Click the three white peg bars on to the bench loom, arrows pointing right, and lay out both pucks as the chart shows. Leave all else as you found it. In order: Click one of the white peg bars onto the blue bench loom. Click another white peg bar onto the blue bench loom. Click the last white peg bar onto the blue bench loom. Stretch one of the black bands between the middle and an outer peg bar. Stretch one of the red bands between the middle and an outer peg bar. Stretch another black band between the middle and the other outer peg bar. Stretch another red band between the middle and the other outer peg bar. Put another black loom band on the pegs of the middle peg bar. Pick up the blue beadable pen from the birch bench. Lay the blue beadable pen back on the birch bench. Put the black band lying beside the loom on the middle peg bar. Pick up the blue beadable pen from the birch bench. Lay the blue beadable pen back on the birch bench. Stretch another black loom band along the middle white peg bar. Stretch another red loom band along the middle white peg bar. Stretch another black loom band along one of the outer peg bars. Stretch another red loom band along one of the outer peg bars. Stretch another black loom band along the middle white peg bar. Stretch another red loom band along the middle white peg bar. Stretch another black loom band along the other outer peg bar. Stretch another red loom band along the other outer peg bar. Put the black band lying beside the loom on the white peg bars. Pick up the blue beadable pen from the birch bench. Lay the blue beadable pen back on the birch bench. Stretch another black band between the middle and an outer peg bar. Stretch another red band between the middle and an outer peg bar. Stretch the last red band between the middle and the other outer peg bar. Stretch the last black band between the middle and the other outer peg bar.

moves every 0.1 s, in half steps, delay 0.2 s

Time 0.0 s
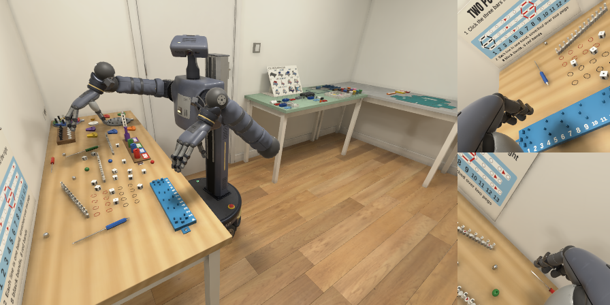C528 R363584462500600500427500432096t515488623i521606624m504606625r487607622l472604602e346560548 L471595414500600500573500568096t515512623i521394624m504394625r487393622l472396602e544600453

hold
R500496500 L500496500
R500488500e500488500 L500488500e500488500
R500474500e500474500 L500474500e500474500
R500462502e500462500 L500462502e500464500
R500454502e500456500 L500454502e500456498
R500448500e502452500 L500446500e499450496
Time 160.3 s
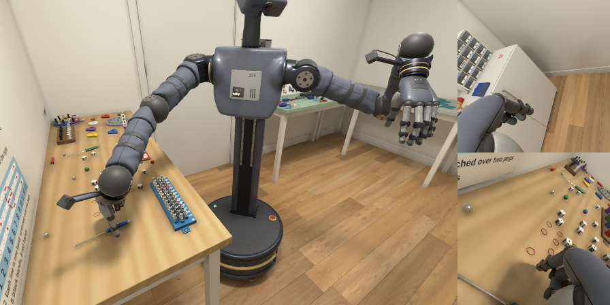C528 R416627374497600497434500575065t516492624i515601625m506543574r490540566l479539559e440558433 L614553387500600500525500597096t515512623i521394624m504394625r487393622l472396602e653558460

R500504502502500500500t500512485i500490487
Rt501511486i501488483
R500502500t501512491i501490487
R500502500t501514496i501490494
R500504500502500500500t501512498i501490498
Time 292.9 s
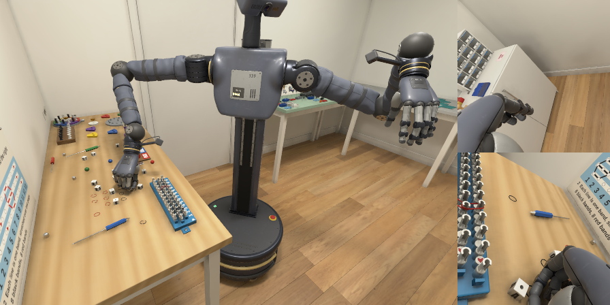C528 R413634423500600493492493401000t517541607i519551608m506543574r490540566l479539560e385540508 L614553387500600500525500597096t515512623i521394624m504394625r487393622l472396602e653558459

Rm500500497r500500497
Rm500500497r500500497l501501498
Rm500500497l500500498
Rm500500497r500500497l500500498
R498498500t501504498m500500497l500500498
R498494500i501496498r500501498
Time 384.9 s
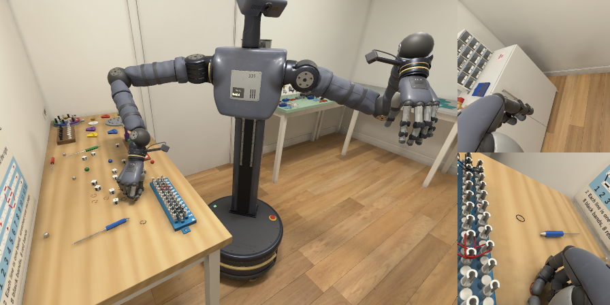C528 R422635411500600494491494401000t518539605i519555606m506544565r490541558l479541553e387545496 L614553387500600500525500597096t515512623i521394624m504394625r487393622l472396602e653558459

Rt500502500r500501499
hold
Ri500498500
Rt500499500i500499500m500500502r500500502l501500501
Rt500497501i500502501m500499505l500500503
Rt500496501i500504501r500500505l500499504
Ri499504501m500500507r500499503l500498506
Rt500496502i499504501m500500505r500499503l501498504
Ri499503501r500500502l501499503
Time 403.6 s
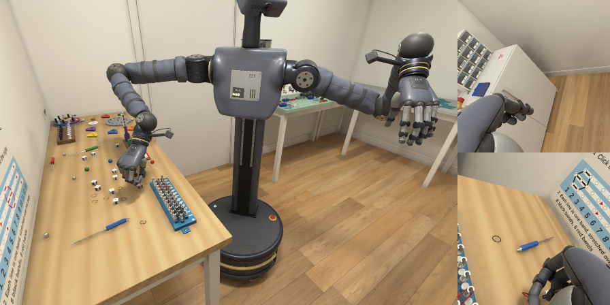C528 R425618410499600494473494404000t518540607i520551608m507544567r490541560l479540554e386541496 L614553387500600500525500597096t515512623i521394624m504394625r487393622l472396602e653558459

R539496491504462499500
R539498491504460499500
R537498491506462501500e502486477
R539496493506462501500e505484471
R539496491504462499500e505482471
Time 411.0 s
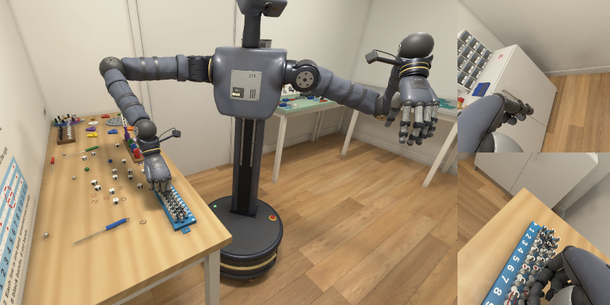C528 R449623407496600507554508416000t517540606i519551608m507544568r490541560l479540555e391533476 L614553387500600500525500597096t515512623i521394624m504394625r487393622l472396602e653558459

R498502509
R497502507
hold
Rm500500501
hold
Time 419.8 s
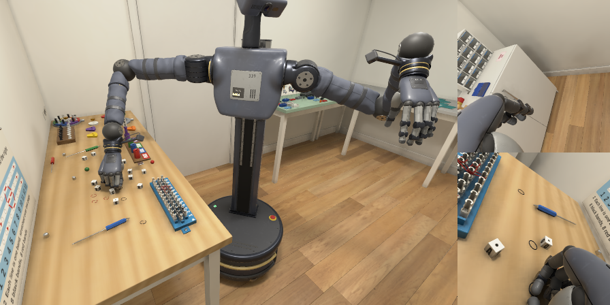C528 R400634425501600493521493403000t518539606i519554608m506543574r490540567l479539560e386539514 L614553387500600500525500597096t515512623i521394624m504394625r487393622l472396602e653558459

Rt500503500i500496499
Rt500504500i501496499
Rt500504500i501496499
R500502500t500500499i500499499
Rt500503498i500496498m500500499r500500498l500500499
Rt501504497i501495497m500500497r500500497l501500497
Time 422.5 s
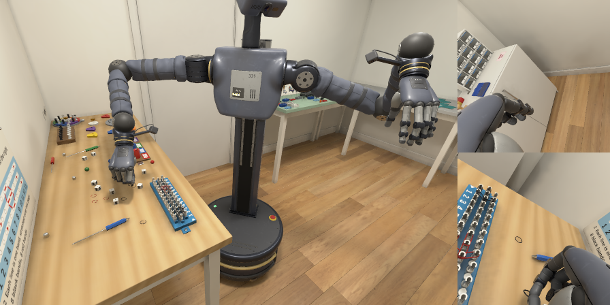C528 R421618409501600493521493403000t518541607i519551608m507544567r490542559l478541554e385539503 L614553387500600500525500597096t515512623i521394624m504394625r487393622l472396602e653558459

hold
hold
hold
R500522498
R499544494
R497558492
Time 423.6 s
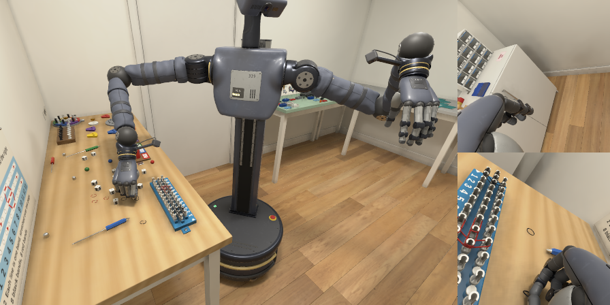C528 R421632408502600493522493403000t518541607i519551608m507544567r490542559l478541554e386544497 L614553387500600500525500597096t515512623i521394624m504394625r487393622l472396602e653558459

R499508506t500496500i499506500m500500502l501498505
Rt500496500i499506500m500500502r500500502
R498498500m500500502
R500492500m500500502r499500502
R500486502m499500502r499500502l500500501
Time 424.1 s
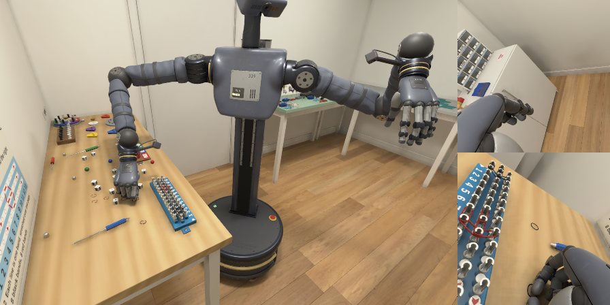C528 R421634410501600493522493403000t517537606i518557608m507544571r490542563l479539559e386545498 L614553387500600500525500597096t515512623i521394624m504394625r487393622l472396602e653558459

R499480504m499500502
R499482504m500500502
R500486502m500500502r500499501
R500492502
hold
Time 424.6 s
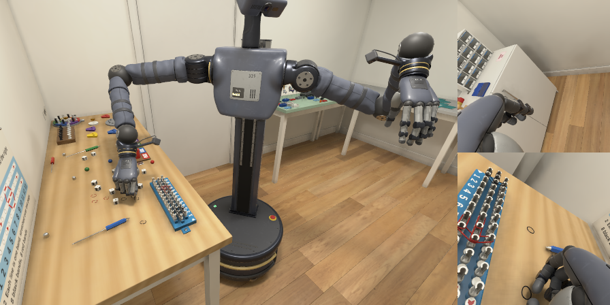C528 R420630410501600493522493403000t517536606i518558608m506544573r490541564l479539560e386543500 L614553387500600500525500597096t515512623i521394624m504394625r487393622l472396602e653558459

Rr500499501
R500500500
hold
R502500500500506500500
R502500502500514500500
R502500502500524500500
R502500502500532500500
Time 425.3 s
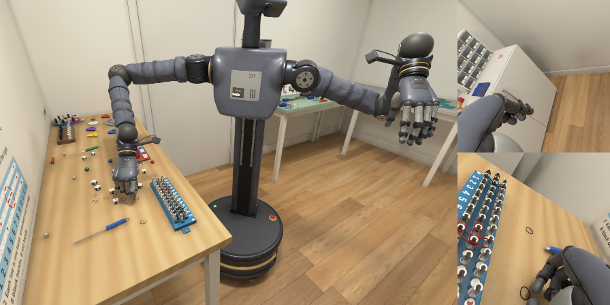C528 R421629410501600493519493402000t517536606i518558608m506544574r490540566l479539560e386543501 L614553387500600500525500597096t515512623i521394624m504394625r487393622l472396602e653558459

R504500501500536500500
R504500501500538500500
R504500501500538500500e502512489
R504500501500536500500
R504498501500528500500
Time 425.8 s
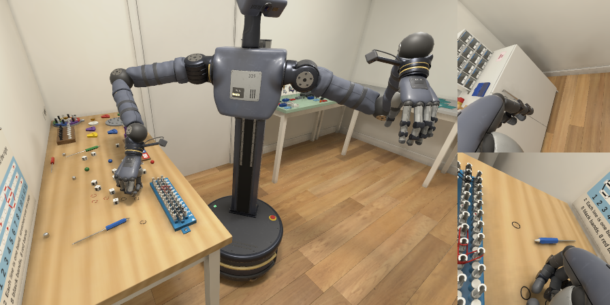C528 R421629411499600493488493401000t517536606i518558608m506544574r490540566l479539560e387548500 L614553387500600500525500597096t515512623i521394624m504394625r487393622l472396602e653558459

R502500502500518500500
R500500500500510500500
hold
hold
R502506500500498500500
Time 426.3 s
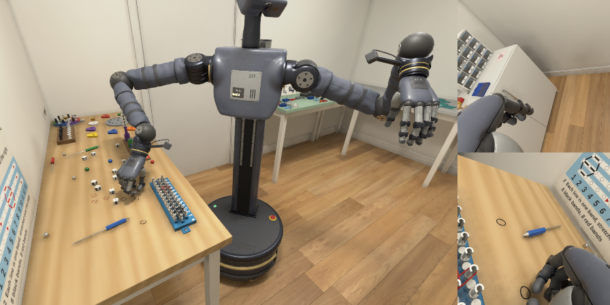C528 R422629411498600493470493405000t517536606i518558608m506544574r490540566l479539560e387549498 L614553387500600500525500597096t515512623i521394624m504394625r487393622l472396602e653558459

R502510500
R502516500
R500518500500498500500
R500518500
R500514500
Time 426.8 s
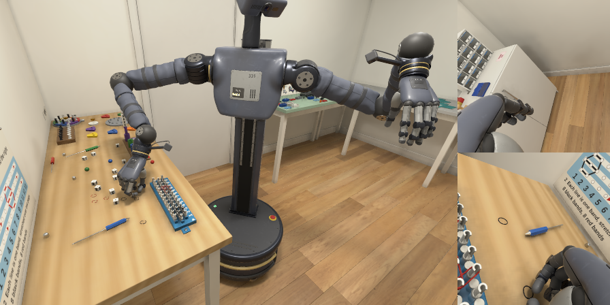C528 R422632411498600493470493405000t517536606i518558608m506544574r490540566l479539560e388551497 L614553387500600500525500597096t515512623i521394624m504394625r487393622l472396602e653558459

R500510500
R500506500
hold
R500504500
hold
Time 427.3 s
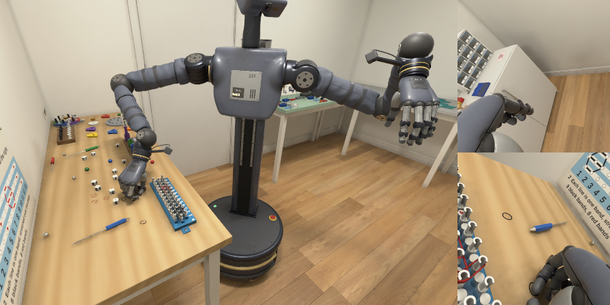C528 R422634411498600493471493404000t517536606i518558608m506544574r490540566l479539560e388552497 L614553387500600500525500597096t515512623i521394624m504394625r487393622l472396602e653558459

Rt501501500i501497499m500500498r500501498l500501498
Rt501502499m500500497r500500497l501500497
R500502500i501497498m500500497l501500497
R500500500t500502499i500498499m500500497r500500497l501500497
Rt500502500m500500497r500500497
Ri500499500m500500497r500500497l500500498
Ri500498500m500500497r500501497l500500498
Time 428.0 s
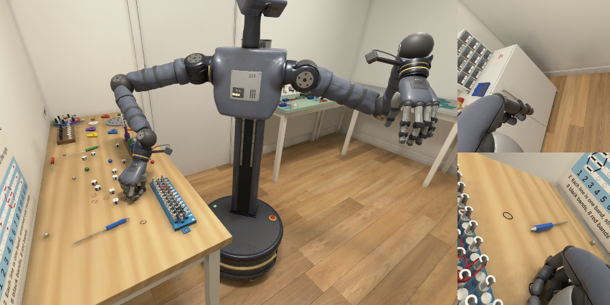C528 R422635411498600493471493404000t518539605i519555606m506544570r490540562l479539556e388552497 L614553387500600500525500597096t515512623i521394624m504394625r487393622l472396602e653558459

Rt500502502i500497502m500500506r500500505l500500504
Rt500503502l500500505
Ri500497500
Rt500504500i501495499
R498502500500502500500t500505499
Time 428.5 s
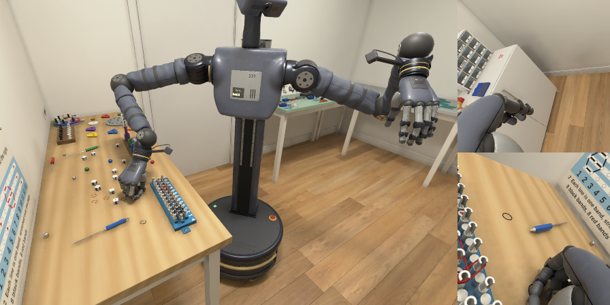C528 R423634411498600493471493404000t518541607i519553608m506543574r490540566l478539559e388552497 L614553387500600500525500597096t515512623i521394624m504394625r487393622l472396602e653558459

hold
Rt500506499
Rt500502498i500498498
Rt500504497i500496497m500500498r500501499l500500499
Rt501505496i501495496m500500497r500500497l501500497
R500498500t501505497i501495497m500500497
R500492500m500500497r500500497
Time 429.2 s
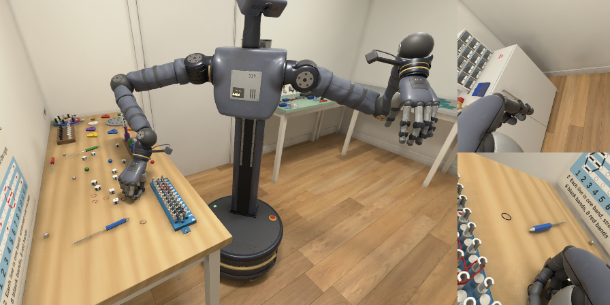C528 R422634411498600493470493405000t517542607i519552608m506544573r490540564l478539558e388552497 L614553387500600500525500597096t515512623i521394624m504394625r487393622l472396602e653558459

R502482498t500504498m500500497r500500497l500500498
R503472495m500500497
R509462492i501496498m500500497r500501498l500501498
R514454489
R525452481t501504498
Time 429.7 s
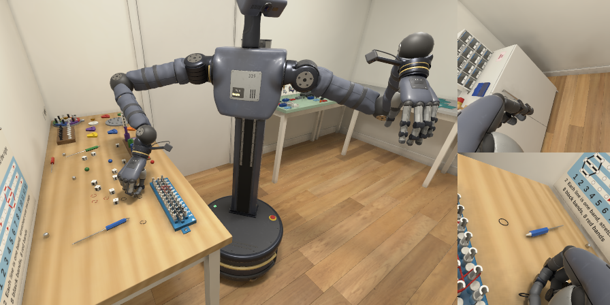C528 R423629410498600493470493405000t517542607i519552608m506544568r490540560l479540555e387550497 L614553387500600500525500597096t515512623i521394624m504394625r487393622l472396602e653558459

R530458476
R530466474r500501500
R523478482i500497498
R512488490m500500501
Rr500500501l500500501
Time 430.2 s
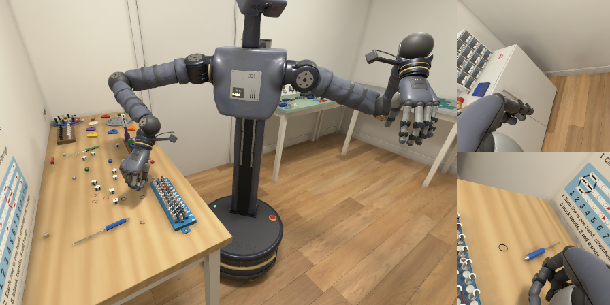C528 R430619405498600493470493405000t517542607i520552608m506544567r490541560l479540554e388549492 L614553387500600500525500597096t515512623i521394624m504394625r487393622l472396602e653558459

R498500500
hold
Rt501503498i500497498
hold
R495508505i501498498
R487518508t501503498
R479534516t501501498i501499499m500500501
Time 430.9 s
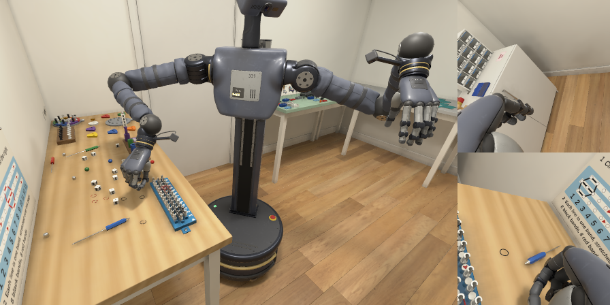C528 R430618404498600493470493405000t517541607i519552608m506544568r490541561l478540555e388549492 L614553387500600500525500597096t515512623i521394624m504394625r487393622l472396602e653558459

R470548524t501497499i500503500m500500503r500500502l501499502
R470550526t500494500i499506500m500500506r500498503l501499504
R473540521t500494500i499506500r500498504e497498517
R484524513500498500500r500499503l500500502
R491510504i499501500l500500501
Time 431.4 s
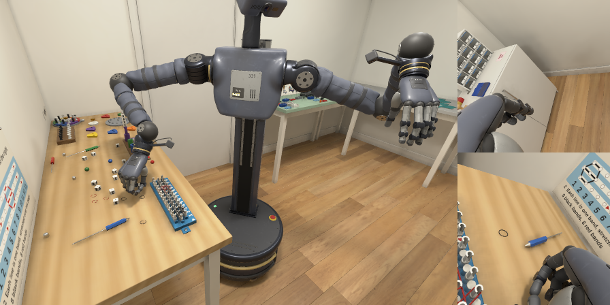C528 R424629409498600493470493405000t517538606i519557608m506544572r490540563l479539558e388550497 L613553387500600500525500597096t515512623i521394624m504394625r487393622l472396602e653558459

R496500503500490502500t500500501
R499494504500480500500
R499492504500478500500t500501500
R498492502500480500500
R498494500498488500500
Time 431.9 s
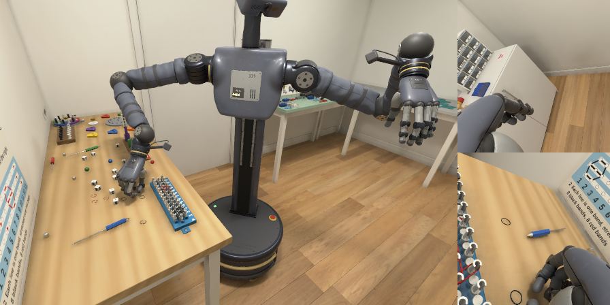C528 R422630411499600493480493402001t517535607i518559608m506544574r490540566l479539559e387548500 L614553387500600500525500597096t515512623i521394624m504394625r487393622l472396602e653558459

hold
R502500500500498500500
hold
R500500500
hold
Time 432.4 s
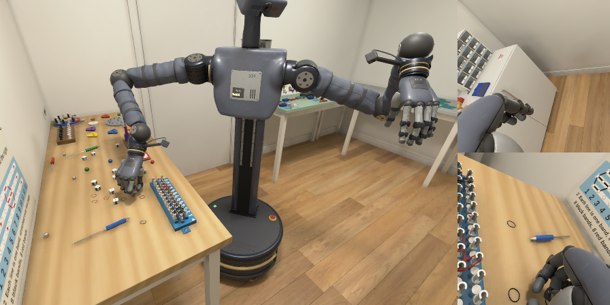C528 R422629411499600493488493401001t517536606i518559608m506544574r490540566l479539559e387548501 L614553387500600500525500597096t515512623i521394624m504394625r487393622l472396602e653558459

R505500503
R514500510500498500500
R519500513500496500500
R519500513500494500500
R514500508
hold
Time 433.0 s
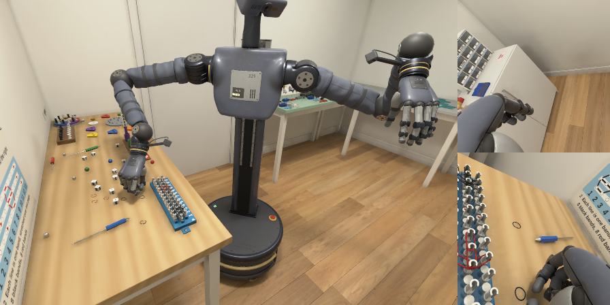C528 R425629413499600493490493401001t517536606i518559608m506544574r490540566l479539559e387548501 L614553387500600500525500597096t515512623i521394624m504394625r487393622l472396602e653558459

hold
R500506500
R500510498
R500516498502500498500
R500518498
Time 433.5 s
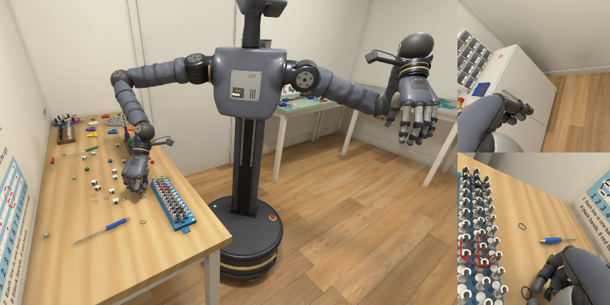C528 R426630414499600493491493401001t517536606i518559608m506544574r490540566l479539559e387548501 L614553387500600500525500597096t515512623i521394624m504394625r487393622l472396602e653558459

R500516498
R500512498
R500510500
R500508500
hold
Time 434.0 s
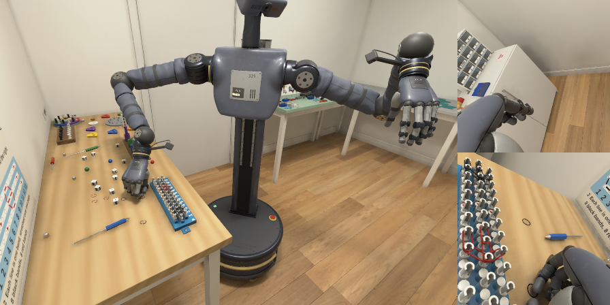C528 R426634413500600493491493401001t517536606i518559608m506544574r490540566l479539559e387550500 L614553387500600500525500597096t515512623i521394624m504394625r487393622l472396602e653558459

Rt500499501
Rt500501500i500498499m500500498r500501499l500500499
Rm500500497r500500498l500500497
Rt501502500i501497499m500500497r500500497
R498502500t501502499m500500497r500500497l501500497
R498500500t500501500m500500497r500500497l501501498
Rt500502500i500498500m500500497r500500497l500501498
Rm500500497l500500498
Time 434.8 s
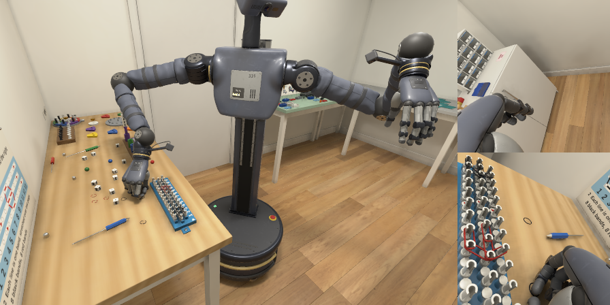C528 R426635413500600493491493401000t518538605i519556606m507544569r491540562l479540556e387550500 L614553387500600500525500597096t515512623i521394624m504394625r487393622l472396602e653558459

Rt500502500m500500497r499501498l500500498
Rt500502499i500498499m500500497l500501498
Rm500501498r500501498
Rt500502500r500501499
Rt500502502i500497502m500499509r500499507l500498507
Rr500499508
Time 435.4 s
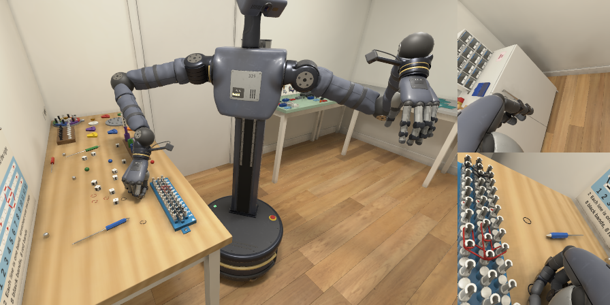C528 R426635413500600493491493401000t518540604i519553606m507544565r490541558l478541553e387550500 L614553387500600500525500597096t515512623i521394624m504394625r487393622l472396602e653558459

Rt500503501
Rt500504500i501495499
Rt500505499
R500500500t500505499
R500496502t500506499
R502488500t500502498i500497498
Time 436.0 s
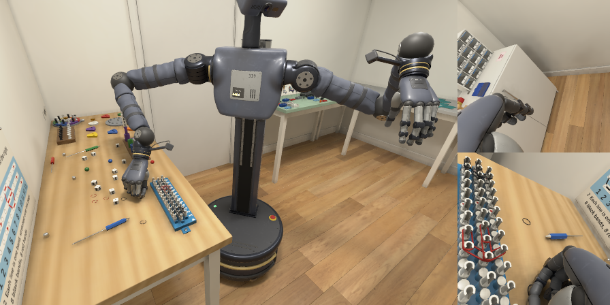C528 R426634413500600493491493401000t517542607i519551609m507543574r490540566l478539560e387550500 L614553387500600500525500597096t515512623i521394624m504394625r487393622l472396602e653558459

R504476497t501504497i501495497m500500498r500500498l501501498
R507462495i501495496m500500497r500500497
R512454490t501505497m500500497r500500497l501500497
R521452480m500500497r500500497l500500498
R528456473t501504498i500498498r500501498l500500498
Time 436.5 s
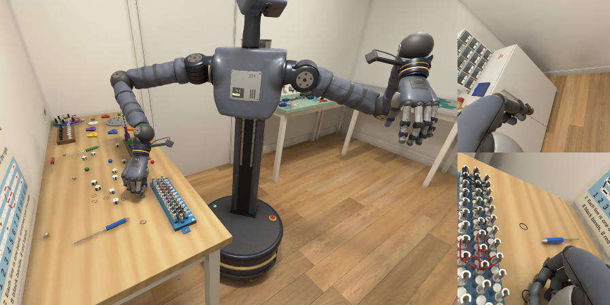C528 R427628412500600493491493401000t517541607i520551609m507543571r490540564l479540558e387548500 L614553387500600500525500597096t515512623i521394624m504394625r487393622l472396602e653558459

R528464475e504492467
R523474480
R514486487t501504498i501496498
Ri501497498
Rt501503498r500500499
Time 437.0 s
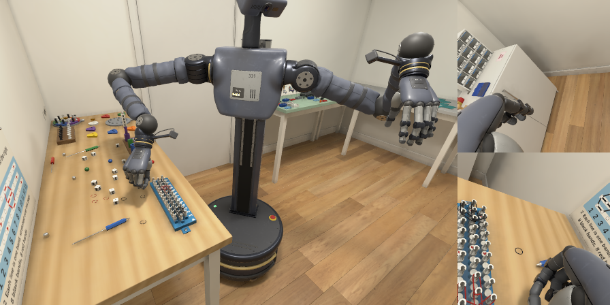C528 R433618406500600493491493401000t517542607i519552608m507543569r490541561l479540556e387546494 L614553387500600500525500597096t515512623i521394624m504394625r487393622l472396602e653558459

Rm500501499
R498502500
R493510505i501498498
R486522513t501502498
R478540522t501500498i500500499m500500501r500500501l500500501
R472550527t500496499i499504500m500499504r500500502l500500502
